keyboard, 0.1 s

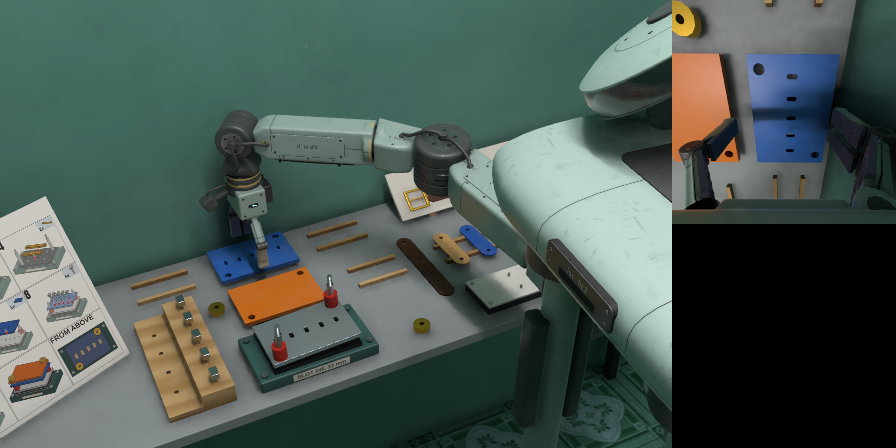R -206 953 1320, 0 100 -1, -41 1 91, 109. Base. Camera 1774, -3 57 82, 100 5 0

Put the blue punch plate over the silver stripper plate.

-
